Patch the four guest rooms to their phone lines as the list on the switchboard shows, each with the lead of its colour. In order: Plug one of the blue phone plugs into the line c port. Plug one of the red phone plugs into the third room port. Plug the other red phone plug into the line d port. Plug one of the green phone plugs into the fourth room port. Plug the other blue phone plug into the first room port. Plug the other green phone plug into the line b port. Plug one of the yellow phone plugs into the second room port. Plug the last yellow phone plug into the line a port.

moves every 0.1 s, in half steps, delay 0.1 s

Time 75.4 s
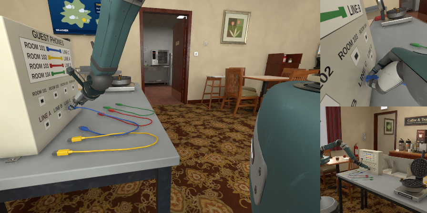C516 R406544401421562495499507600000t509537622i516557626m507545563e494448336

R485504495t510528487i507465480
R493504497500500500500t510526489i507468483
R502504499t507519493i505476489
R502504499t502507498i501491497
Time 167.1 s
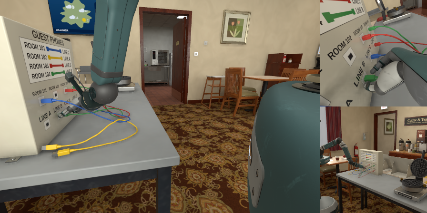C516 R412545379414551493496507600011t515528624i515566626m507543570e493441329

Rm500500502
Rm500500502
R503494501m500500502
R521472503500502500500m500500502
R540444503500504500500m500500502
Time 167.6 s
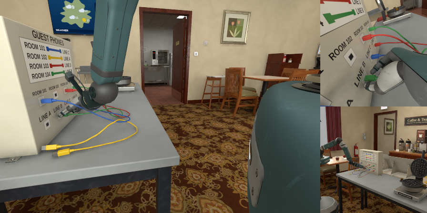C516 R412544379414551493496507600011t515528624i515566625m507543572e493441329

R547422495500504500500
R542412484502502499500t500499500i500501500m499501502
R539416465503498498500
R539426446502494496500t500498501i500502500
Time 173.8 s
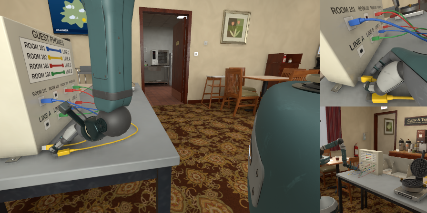C516 R424558347420557482478500597013t515527624i515567625m506544574e486444322

R501500497t499504500i500495500
R500500500500500500500t500504500i501494500
R500500500i501494500
Rt500504500i501494500
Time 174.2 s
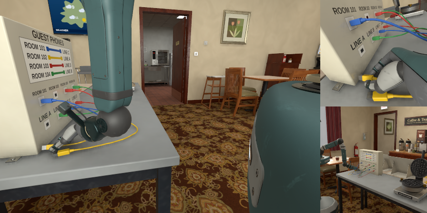C516 R424558346420557482477500597006t515531624i516560626m506544575e486444321

Rt500504500i500494500
Rt500503499i500495498
Rt501512496i502487495m501500497
Rt503520492i504480490
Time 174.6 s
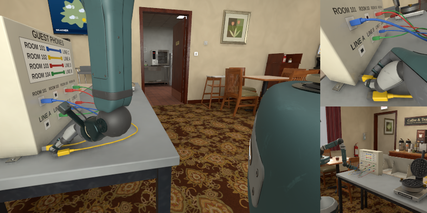C516 R424558346420557482477500597002t515532624i516556626m506544574e486444321

Rt503523491i504480490m500500497
Rt503523491i504479490m500500497
Ri504480491m500500497
Rm500500497
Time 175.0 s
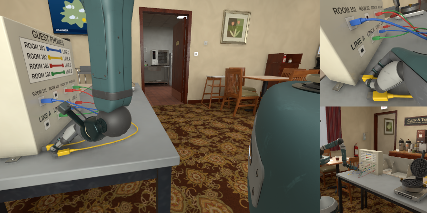C516 R424558346420557482477500597000t514534624i516555625m506544570e486444321

Rm500500497
R503498498t504523491i504478490m500500497
R516488492t504524490i504477489m500500497
R532476486t505524490m500500497
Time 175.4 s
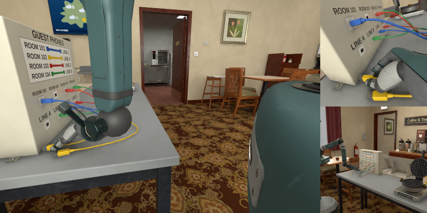C516 R424558346420557481477500597000t514534624i517555625m506544567e486443321

R539462486500502500500m500500497
R538452489i503477489
R532438498500504500500m500501498
R526424507500504500500
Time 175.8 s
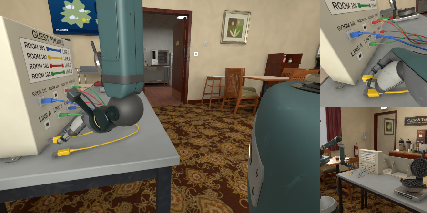C516 R432549343420557483479500598000t513535623i517555625m506544564e490435320

R524418511500504500500
R522418515500506500500
R518424527500508500500t507524490
R511430543500510500500
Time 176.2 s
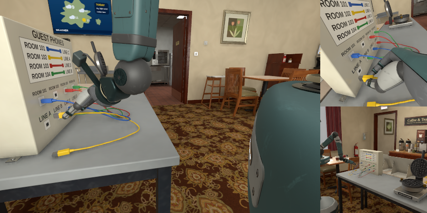C516 R437531346419557486483500599000t513535623i516555625m506545563e502420315

R505446562500512500500
R498464573500512500500
R496486582500512500500
R495506584500512500500
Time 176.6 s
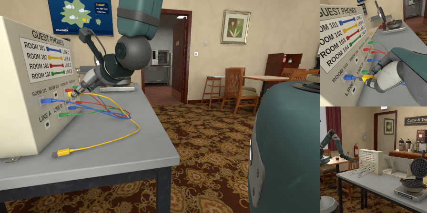C516 R438521360418557493491500600001t515535623i516555625m506545563e512412314

R494530575500512500500
R492548565500508500500
R492564543
R494572523
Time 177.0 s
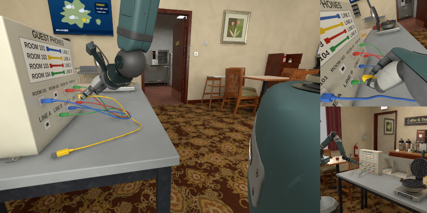C516 R436528375418557499498500600001t515535623i516555625m506545563e509419322

R493576507
R490574499
R484568494500496500500t503524490i505476488
R479560490
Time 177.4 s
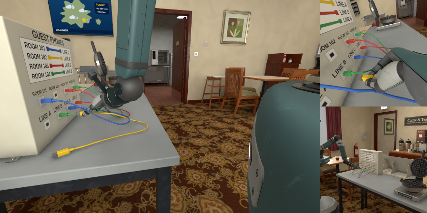C516 R434543376418557498498500600001t515535623i516555625m506545563e500432330

R476552489500496500500
R477542491500496500500
R481532493500496500500
R487524494
